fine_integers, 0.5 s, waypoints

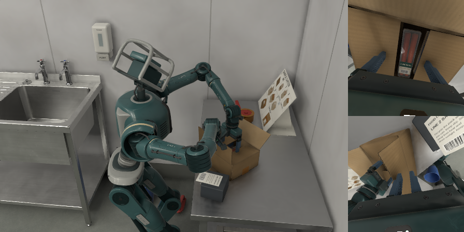R 387 -39 194, 17 44 -88, -74 -53 -41, 20. L 472 108 98, -2 1 -100, 60 -80 -2, 104. Base. Camera 241 -1377 1174, -4 86 -52, 100 3 -2
38664,-3882,19358,-23902,11401,464,2019,47232,10778,9821,-29678,-9803,201,10356,0,0,0

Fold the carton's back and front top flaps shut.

44467,243,17829,-23856,11372,501,2019,47228,10709,9590,-29733,-9830,242,10359,4,2,-1
